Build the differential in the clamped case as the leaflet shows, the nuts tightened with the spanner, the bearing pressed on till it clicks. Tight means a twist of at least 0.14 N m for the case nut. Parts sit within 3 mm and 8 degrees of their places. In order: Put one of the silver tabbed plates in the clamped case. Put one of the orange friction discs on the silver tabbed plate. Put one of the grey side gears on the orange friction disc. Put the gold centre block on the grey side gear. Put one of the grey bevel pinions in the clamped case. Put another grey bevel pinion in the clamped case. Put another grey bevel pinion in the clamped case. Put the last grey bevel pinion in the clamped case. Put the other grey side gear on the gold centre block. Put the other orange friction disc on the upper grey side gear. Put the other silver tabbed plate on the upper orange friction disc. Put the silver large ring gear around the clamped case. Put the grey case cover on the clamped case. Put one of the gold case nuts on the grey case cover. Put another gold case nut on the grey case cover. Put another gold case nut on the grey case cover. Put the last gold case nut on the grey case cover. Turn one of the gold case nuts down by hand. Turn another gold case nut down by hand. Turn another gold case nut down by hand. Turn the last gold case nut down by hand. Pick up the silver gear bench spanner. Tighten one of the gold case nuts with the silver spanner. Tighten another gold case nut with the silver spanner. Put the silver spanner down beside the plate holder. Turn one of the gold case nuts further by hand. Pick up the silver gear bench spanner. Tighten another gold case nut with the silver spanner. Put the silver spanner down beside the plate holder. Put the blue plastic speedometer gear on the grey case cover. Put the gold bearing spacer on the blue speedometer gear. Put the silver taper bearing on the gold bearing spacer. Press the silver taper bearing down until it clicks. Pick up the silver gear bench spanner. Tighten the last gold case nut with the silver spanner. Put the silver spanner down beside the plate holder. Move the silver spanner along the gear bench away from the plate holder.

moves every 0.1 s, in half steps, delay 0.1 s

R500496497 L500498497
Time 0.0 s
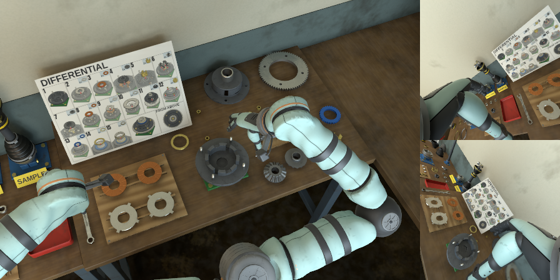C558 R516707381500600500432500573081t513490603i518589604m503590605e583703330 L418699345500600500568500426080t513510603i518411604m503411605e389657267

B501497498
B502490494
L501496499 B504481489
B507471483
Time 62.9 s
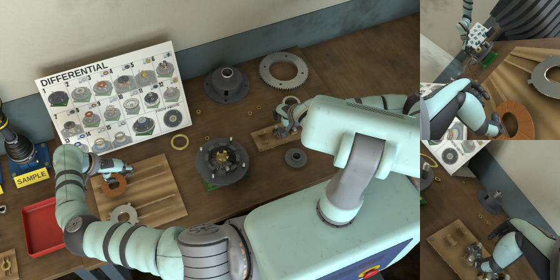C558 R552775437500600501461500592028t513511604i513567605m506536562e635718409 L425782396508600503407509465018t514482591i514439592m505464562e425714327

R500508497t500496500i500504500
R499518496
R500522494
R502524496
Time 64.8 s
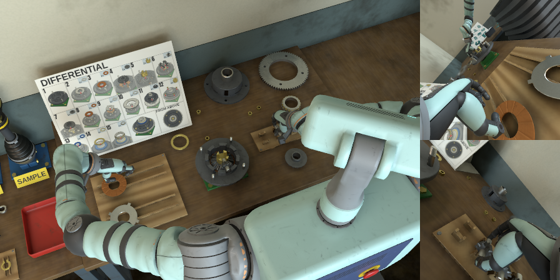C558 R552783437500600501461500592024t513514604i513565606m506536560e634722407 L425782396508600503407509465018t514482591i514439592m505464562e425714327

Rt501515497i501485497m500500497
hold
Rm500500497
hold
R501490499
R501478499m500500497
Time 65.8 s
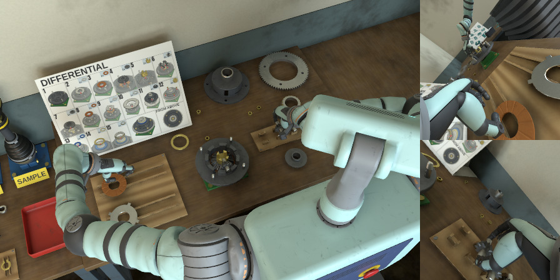C558 R552773436500600501459500591023t513515604i512564605m506536553e635717409 L425782396508600503407509465018t514482591i514439592m505464562e425714327

R446452460500442500500
R442464456500434500500
R439470456500432500500
R437470454500432500500
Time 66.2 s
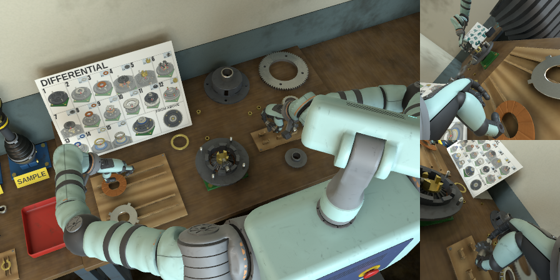C558 R540764428500600501424500566024t513515604i512564605m506537553e631710414 L425782396508600503407509465018t514482591i514439592m505464562e425714327

R437472454500432500500t500514497m500501500
R437474454499432501500
R437476454499432501500
R437480454500432500500
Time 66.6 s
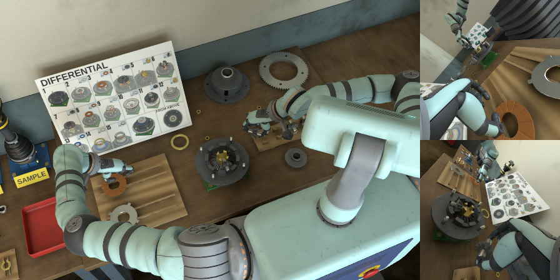C558 R526759418500600501402500520024t512514604i512564605m506538552e620705419 L425782396508600503407509465018t514482591i514439592m505464562e425714327

R439486456500434500500
R440494457499436501500
R455506465499450501500
R478522482500474503500
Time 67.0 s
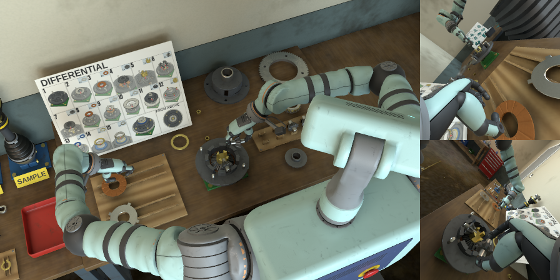C558 R512757409500600501404500472024t512514604i512564605m506538552e605704422 L425782396508600503407509465018t514482591i514439592m505464562e425714327

R497524494
hold
R504500499
hold
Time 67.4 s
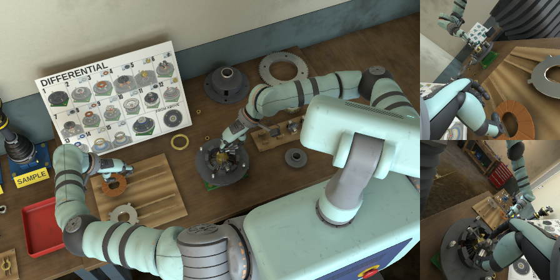C558 R511761408499600501406499466024t512514604i512564605m506538552e604706421 L425782396508600503407509465018t514482591i514439592m505464562e425714327

hold
hold
hold
hold
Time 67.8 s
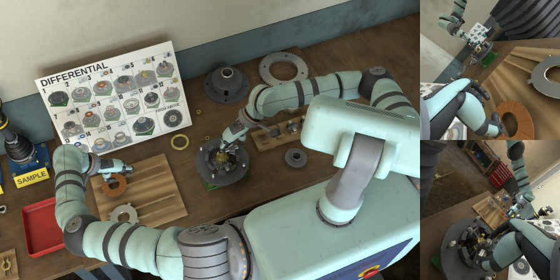C558 R511762408499600501406499466024t512514604i512564605m506538552e604706421 L425782396508600503407509465018t514482591i514439592m505464562e425714327

hold
R503508497
R503520497
R503524497
R503522497
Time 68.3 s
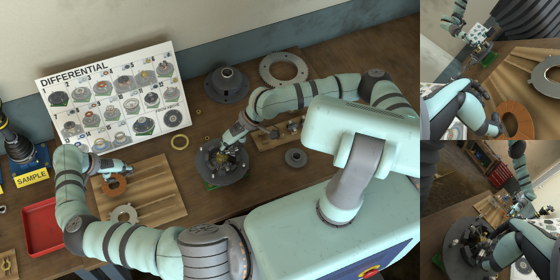C558 R511766408499600500406499466024t512514604i512564605m506538552e604709420 L425782396508600503407509465018t514482591i514439592m505464562e425714327

R504520499
R504516499
R503508497
hold
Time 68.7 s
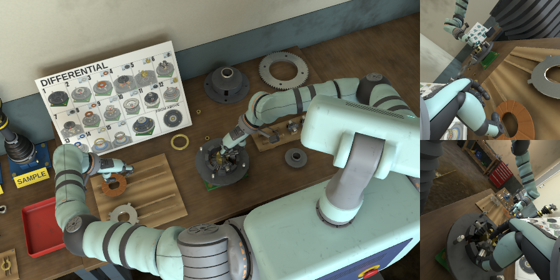C558 R511770408499600501406499466024t512514604i512564605m506538552e604711419 L425782396508600503407509465018t514482591i514439592m505464562e425714327

hold
hold
Rt500507499i501493499
Rt501500500i500499500
Rt500499500i500501500
